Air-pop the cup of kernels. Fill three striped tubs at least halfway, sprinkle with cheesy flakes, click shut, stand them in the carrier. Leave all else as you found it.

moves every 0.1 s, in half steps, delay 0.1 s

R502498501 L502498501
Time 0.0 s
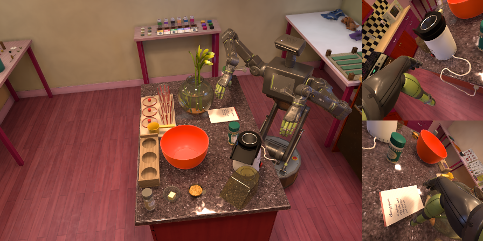C542 R561793643500600501438501422096t515488623i521606624m504606625r487607622l472604602e576735739 L632783541500600500563500578096t515512623i521394624m504394625r487393622l472396602e713774561

R502492501 L502494501
R502480501e500482500 L502480501e500484500
R502466501e500464500 L503464503e500466500
R502452501e500456500 L503450503e500454500
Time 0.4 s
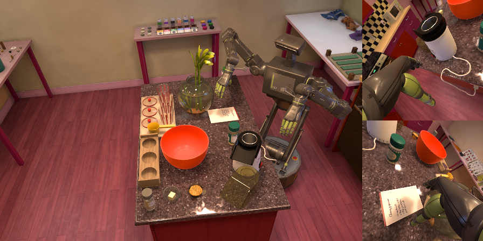C542 R561790643500600501438501422096t515488623i521606624m504606625r487607622l472604602e577734739 L632780541500600500563500578096t515512623i521394624m504394625r487393622l472396602e713773561

R503448503e500456500 L502448501e497454500
R502446501e500456500 L502448501e497452500
R502452501e501456498 L502452501e500456500
R502458501e501458498 L502458501e500460500
